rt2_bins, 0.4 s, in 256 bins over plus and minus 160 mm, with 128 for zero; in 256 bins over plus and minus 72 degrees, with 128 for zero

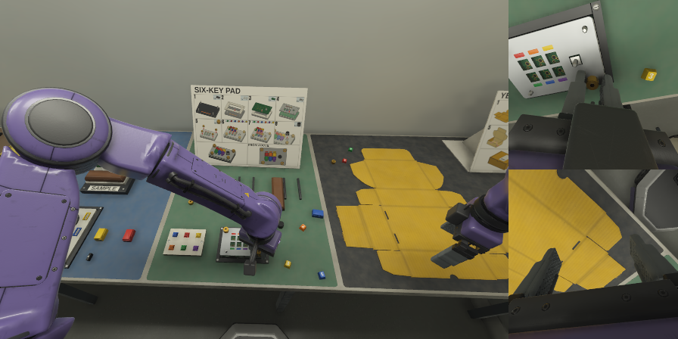R 336 -440 153, 0 0 -100, -77 64 0, 94. L 352 -8 37, 0 0 -100, -42 -91 0, 23. Base. Camera 129 2 637, 66 1 -75, 2 -100 0

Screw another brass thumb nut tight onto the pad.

0 128 128 128 128 128 128 0 128 129 128 128 128 217 192 128 128 128
